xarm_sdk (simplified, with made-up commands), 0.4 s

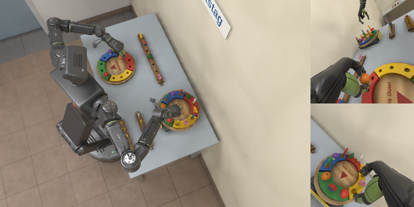R 351 -431 234, 5 -1 -100, 99 -15 5, 60, tips 15 9 125, 24 84 126, 6 84 125, -10 40 66, -21 39 60. L 395 152 143, 8 -25 -97, -28 92 -26, 27, tips 15 -26 124, 24 -68 125, 6 -67 125, -10 -43 56, -22 -41 51. Base. Camera -72 -722 1712, 24 26 -93, 74 -67 1
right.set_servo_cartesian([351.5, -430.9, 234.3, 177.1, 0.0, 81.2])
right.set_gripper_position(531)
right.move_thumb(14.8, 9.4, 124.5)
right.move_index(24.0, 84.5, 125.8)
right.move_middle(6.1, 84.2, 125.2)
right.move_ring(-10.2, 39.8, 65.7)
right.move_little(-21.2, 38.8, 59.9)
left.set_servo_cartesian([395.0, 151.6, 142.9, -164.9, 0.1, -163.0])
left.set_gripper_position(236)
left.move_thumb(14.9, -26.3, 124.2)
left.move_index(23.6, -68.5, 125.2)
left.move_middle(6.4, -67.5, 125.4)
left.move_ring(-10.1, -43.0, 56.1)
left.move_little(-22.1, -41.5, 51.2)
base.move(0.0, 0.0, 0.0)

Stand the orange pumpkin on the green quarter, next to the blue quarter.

right.set_servo_cartesian([350.5, -430.4, 235.0, 177.1, 0.0, 81.2])
right.set_gripper_position(535)
right.move_thumb(14.9, 9.4, 124.5)
right.move_index(24.0, 84.6, 125.8)
right.move_middle(6.0, 84.9, 125.3)
right.move_ring(-10.2, 39.9, 65.0)
right.move_little(-20.9, 38.7, 59.9)
left.set_servo_cartesian([306.4, 227.5, 134.7, -165.0, 0.0, -162.4])
left.set_gripper_position(104)
left.move_thumb(15.1, -34.8, 122.3)
left.move_index(23.0, -64.7, 124.4)
left.move_middle(6.4, -62.7, 123.7)
left.move_ring(-10.3, -42.7, 56.3)
left.move_little(-21.6, -41.4, 51.8)
